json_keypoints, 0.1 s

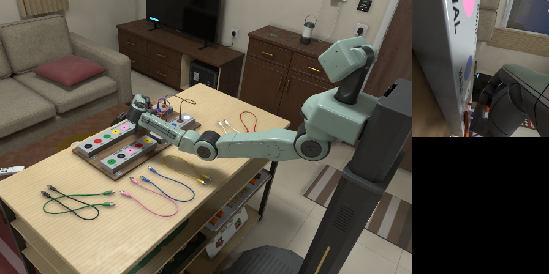R 886 4 71, 0 -89 -45, 99 -5 10, 0, tips 24 41 129, 25 66 131, 8 55 75, -13 52 67. Base. Camera -179 964 931, 49 -65 -58, -76 -64 9
{"arm": {"points": [886.2, 111.2, 125.0, 876.3, 4.6, 69.9, 896.2, 3.6, 71.9], "thumb": [23.6, 41.4, 129.0], "index": [24.6, 66.0, 131.0], "middle": [8.4, 54.6, 75.4], "ring": [-13.4, 52.0, 67.4]}, "base": [0.0, 0.0, 0.000]}

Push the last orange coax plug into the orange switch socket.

{"arm": {"points": [886.2, 111.4, 123.2, 876.2, 4.7, 68.2, 896.5, 3.7, 70.2], "thumb": [24.9, 46.5, 126.9], "index": [25.8, 59.6, 127.2], "middle": [8.4, 54.7, 75.4], "ring": [-13.3, 52.0, 67.5]}}
